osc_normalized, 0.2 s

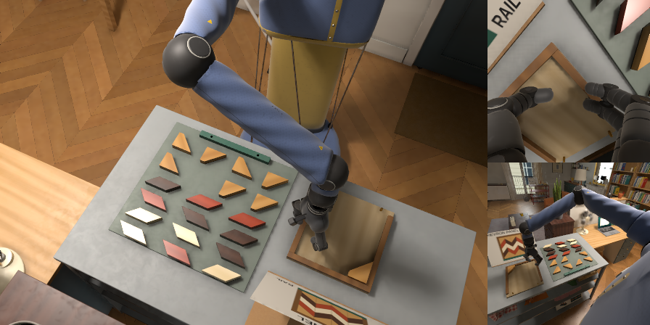R 769 78 69, 2 0 -100, -86 -51 -2, 50, tips 0 -37 160, 15 35 162, -15 36 162. Camera 1303 -52 1411, -48 -7 -88, -18 98 2

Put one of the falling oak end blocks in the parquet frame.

[-0.174, -0.315, -0.001, 0.000, 0.000, 0.000, 0.35, 0.000, 0.000, 0.000, 0.000, 0.000, 0.000, 0.000, 0.000, 0.000]
